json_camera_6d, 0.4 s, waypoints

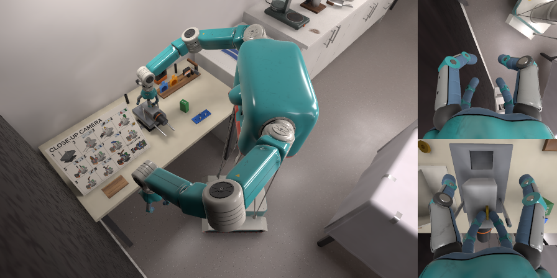R -324 -198 1444, -8 53 85, 100 2 7, 71, tips 0 -72 123, 71 0 123, 0 13 122, -13 0 122. L -197 227 961, -4 56 83, 28 -79 55, 53, tips 0 33 123, 33 0 123, 0 -33 123, -33 0 123. Base. Camera 2064, 4 -56 -83
{"right": {"position": [-0.324, -0.198, 1.444], "rotation": [-0.019, -0.849, 0.528, 0.997, 0.024, 0.074], "gripper": 0.071, "thumb": [0.000, -0.072, 0.123], "index": [0.071, 0.000, 0.123], "middle": [0.000, 0.013, 0.122], "ring": [-0.013, 0.000, 0.122]}, "left": {"position": [-0.197, 0.227, 0.961], "rotation": [-0.959, -0.255, 0.126, 0.281, -0.788, 0.548], "gripper": 0.053, "thumb": [0.000, 0.033, 0.123], "index": [0.033, 0.000, 0.123], "middle": [0.000, -0.033, 0.123], "ring": [-0.033, 0.000, 0.123]}, "base": [0.000, 0.000, 0.000]}

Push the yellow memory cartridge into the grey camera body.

{"right": {"position": [-0.324, -0.197, 1.445], "rotation": [-0.019, -0.849, 0.528, 0.997, 0.024, 0.073], "gripper": 0.085, "thumb": [0.000, -0.072, 0.123], "index": [0.071, 0.000, 0.123], "middle": [0.000, 0.026, 0.122], "ring": [-0.026, 0.000, 0.122]}, "left": {"position": [-0.197, 0.227, 0.961], "rotation": [-0.959, -0.255, 0.126, 0.281, -0.788, 0.548], "gripper": 0.053, "thumb": [0.000, 0.033, 0.123], "index": [0.032, 0.000, 0.123], "middle": [0.000, -0.033, 0.123], "ring": [-0.033, 0.000, 0.123]}, "base": [0.000, 0.000, 0.000]}
